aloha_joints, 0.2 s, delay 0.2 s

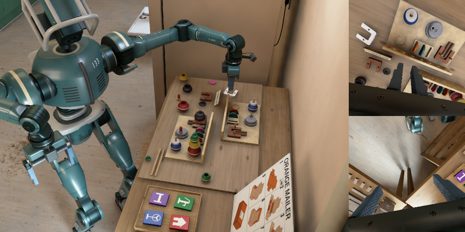R joints -22 134 29 113 -52 76 -143, 391 -278 262, 0 0 -100, 0 100 0, 110. L joints 94 86 -84 87 -90 100 48, 387 548 177, -1 0 -100, 72 -69 -1, 18. Torso joints 356. Base. Camera 1191 -460 1088, -58 49 -65, 66 75 -2
[1.637, 1.495, -1.472, 1.525, -1.575, 1.744, 0.834, 0.16, -0.380, 2.345, 0.510, 1.964, -0.903, 1.320, -2.488, 1.00, 0.356, 0.000, 0.000, 0.000]

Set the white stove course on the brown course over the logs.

[1.637, 1.498, -1.472, 1.526, -1.574, 1.743, 0.832, 0.16, -0.376, 2.345, 0.510, 1.968, -0.902, 1.320, -2.484, 1.00, 0.356, 0.027, -0.030, 0.111]
